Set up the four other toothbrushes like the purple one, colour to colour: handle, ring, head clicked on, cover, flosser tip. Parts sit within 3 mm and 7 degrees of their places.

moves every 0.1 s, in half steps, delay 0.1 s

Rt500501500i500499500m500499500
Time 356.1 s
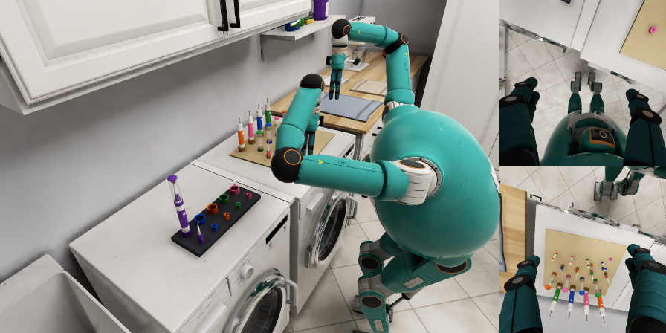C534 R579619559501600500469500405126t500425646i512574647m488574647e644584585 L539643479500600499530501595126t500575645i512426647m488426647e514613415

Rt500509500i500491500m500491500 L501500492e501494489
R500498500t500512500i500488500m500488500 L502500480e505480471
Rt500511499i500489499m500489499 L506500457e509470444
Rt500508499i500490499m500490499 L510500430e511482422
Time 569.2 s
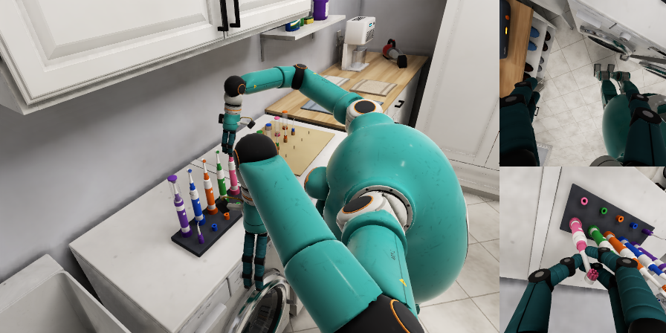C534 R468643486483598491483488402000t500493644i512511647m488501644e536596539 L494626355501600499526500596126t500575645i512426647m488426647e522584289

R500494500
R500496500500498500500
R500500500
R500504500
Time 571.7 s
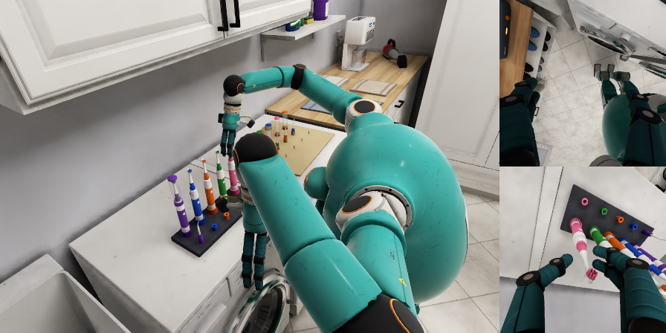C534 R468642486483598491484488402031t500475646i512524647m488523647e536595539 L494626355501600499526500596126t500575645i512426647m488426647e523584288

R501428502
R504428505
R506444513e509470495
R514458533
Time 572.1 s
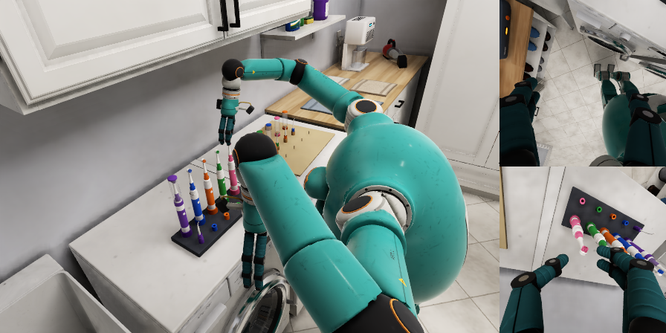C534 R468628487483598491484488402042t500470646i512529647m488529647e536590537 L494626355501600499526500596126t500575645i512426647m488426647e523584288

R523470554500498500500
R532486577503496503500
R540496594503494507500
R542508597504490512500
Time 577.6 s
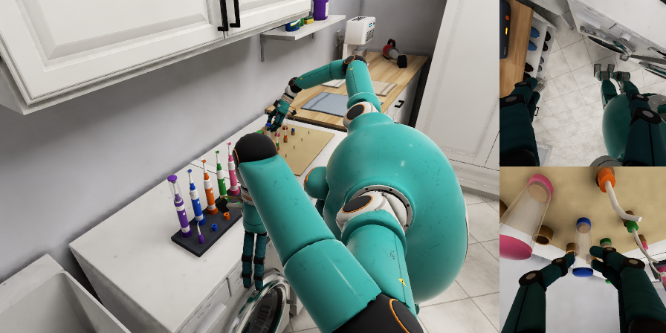C534 R507673585445582482530499404021t500480646i512518646m488519647e593594551 L494626355501600499526500596126t500575645i512426647m488426647e523584288

R500490500t500507498i500495499
R500480500
R500474500
R499474498
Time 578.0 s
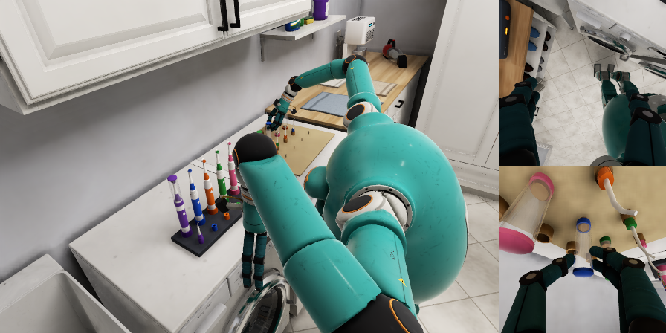C534 R508670586445582483530500404021t500480646i512518647m488519647e594593551 L494626355501600499526500596126t500575645i512426647m488426647e523584288

R499480498
R500486500
R500492500
R500494500
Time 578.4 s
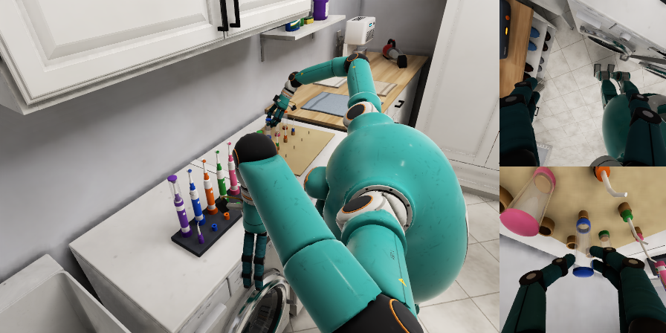C534 R507666585445582483530500404021t500480646i512518647m488519647e594592550 L494626355501600499526500596126t500575645i512426647m488426647e523584288

hold
hold
hold
R500488500
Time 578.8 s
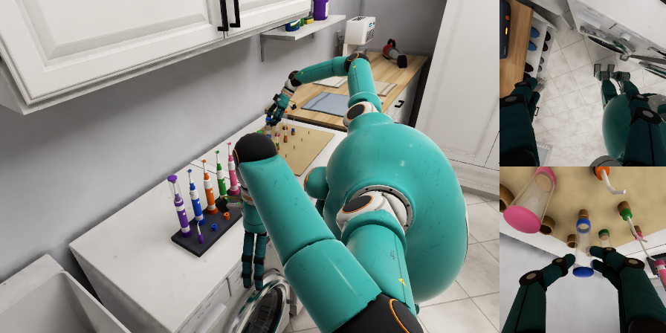C534 R507665585445582483530500404021t500480646i512518647m488519647e595592550 L494626355501600499526500596126t500575645i512426647m488426647e523584288

R497470497
R496444488
R490426478
R480416460
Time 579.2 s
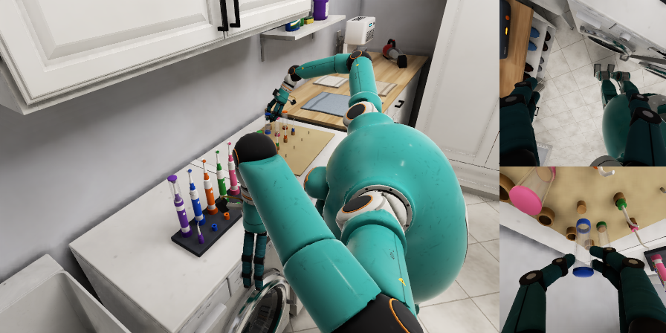C534 R506654583445582483529500404021t500480646i512518647m488519647e597589549 L494626355501600499526501596126t500575645i512426647m488426647e523584288

R472416443e519490492
R466426430
R460434419498500501500
R459446415
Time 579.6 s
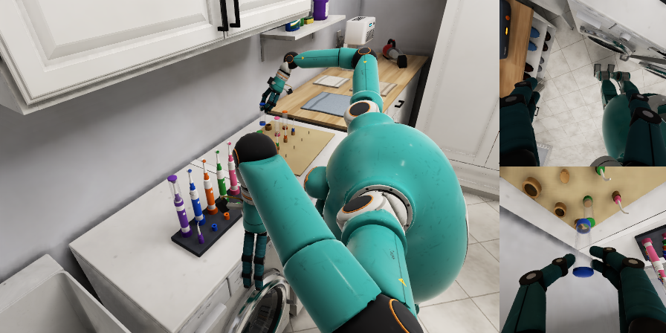C534 R500639571445582484529501404021t500480646i512518647m488519647e600587547 L494626355501600499526501596126t500575645i512426647m488426647e522584288

R458452413
R455456410
R456456407499500498500
R456458407
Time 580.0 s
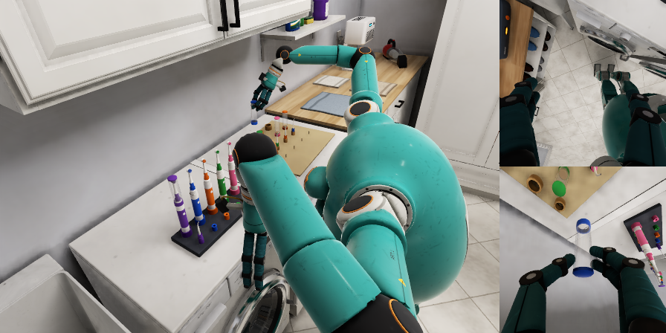C534 R491628551445582484529501404021t500480646i512518647m488519647e598587548 L494626355501600499526501596126t500575645i512426647m488426647e522584288

R456460407
R456462407500502500500
R456462407
R456462407499502498500
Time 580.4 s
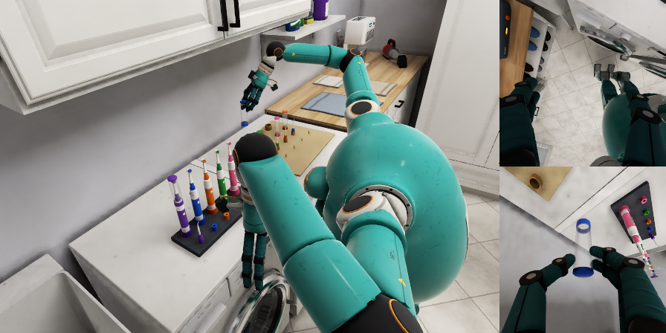C534 R480618528446583486528502404021t500480646i512518647m488519647e584589550 L494626355501600499526501596126t500575645i512426647m488426647e522584288

R456462407500502497500e412498496
R453462407e410490491
R453462407e405486481
R454464408500502500500e407484475
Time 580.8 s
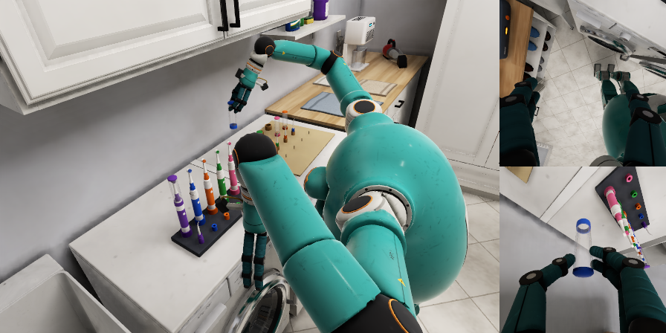C534 R470609508446583488526503404021t500480646i512518647m488519647e564587549 L494626355500600499526501596126t500575645i512426647m488426647e523584288

R454472408e407484467
R451470408500500500500e408482459
R452474405502500499500e411478451
R453476404e419474445
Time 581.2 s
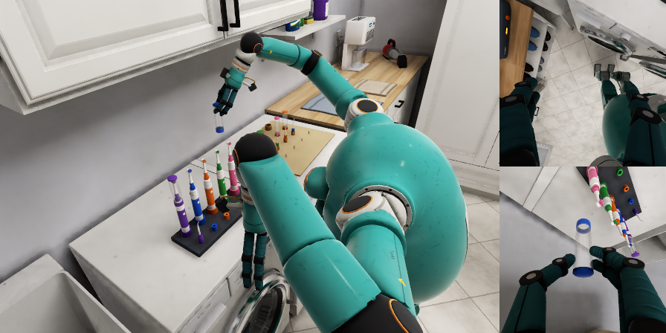C534 R460602487447584489525504403021t500480646i512518647m488519647e544583540 L494626355501600499526501596126t500575645i512426647m488426647e522584288

R453482404500500500500
R455484403
R455488403
R455496403
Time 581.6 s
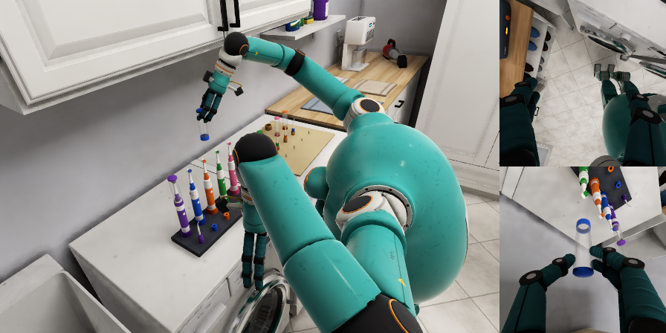C534 R451599468447584489525504403021t500480646i512518647m488519647e531579529 L494626355501600499526501596126t500575645i512426647m488426647e522584288

R456504404
R463516419
R473526442
R484532467498500501500
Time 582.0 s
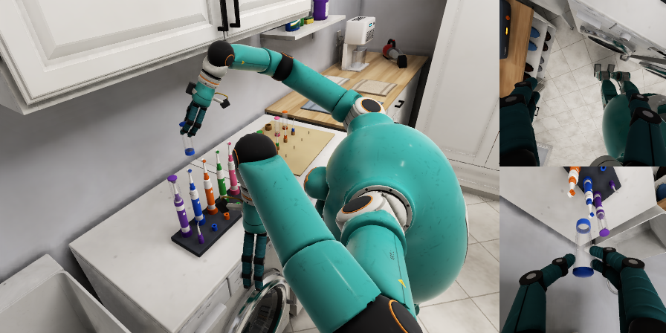C534 R442602448447584490525504403021t500480646i512518647m488519647e517578511 L494626355501600499526501596126t500575645i512426647m488426647e522584288

R493536485
R499526496
R499514498
R500506500
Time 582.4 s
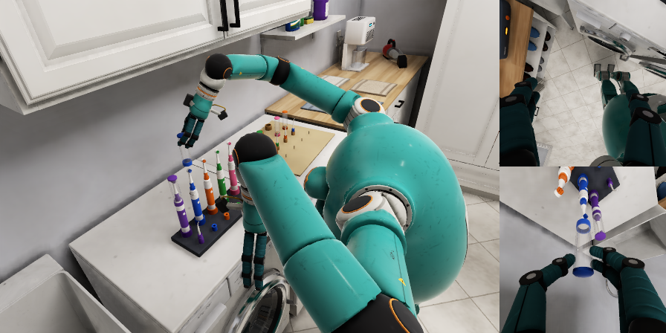C534 R441608446447584489525504403021t500480646i512518647m488519647e515580511 L494626355501600499526500596126t500575645i512426647m488426647e523584288

R500504500
R500502500
R500502500
hold
